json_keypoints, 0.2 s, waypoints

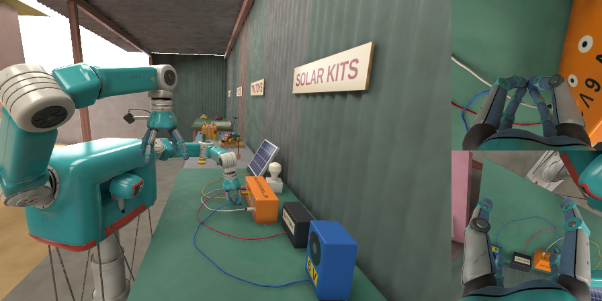R 333 -81 381, 0 0 -100, 0 100 0, 126, tips 0 -73 123, 72 0 123, 0 72 123, -72 0 123. L 440 344 57, 16 6 -99, 40 91 12, 12, tips 0 16 122, 10 0 122, 0 -10 122, -15 0 122. Base. Camera 705 -660 545, -29 93 -22, 95 30 2
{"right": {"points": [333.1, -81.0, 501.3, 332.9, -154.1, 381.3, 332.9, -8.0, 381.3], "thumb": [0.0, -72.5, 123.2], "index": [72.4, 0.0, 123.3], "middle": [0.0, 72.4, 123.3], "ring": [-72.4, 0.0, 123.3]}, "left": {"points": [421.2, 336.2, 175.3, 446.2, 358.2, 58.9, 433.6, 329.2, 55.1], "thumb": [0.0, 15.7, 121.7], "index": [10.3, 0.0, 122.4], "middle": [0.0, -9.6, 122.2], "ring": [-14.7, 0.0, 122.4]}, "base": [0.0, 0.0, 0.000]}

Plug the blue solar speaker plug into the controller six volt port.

{"right": {"points": [332.9, -81.1, 501.3, 332.8, -154.1, 381.3, 332.9, -8.0, 381.3]}, "left": {"points": [434.7, 340.7, 175.0, 457.4, 357.2, 57.9, 449.5, 339.0, 55.5], "thumb": [0.0, 1.6, 113.6], "index": [-12.7, 0.0, 106.4], "middle": [0.0, 12.5, 106.2], "ring": [8.3, 0.0, 107.4]}, "base": [-0.1, 0.0, 0.000]}
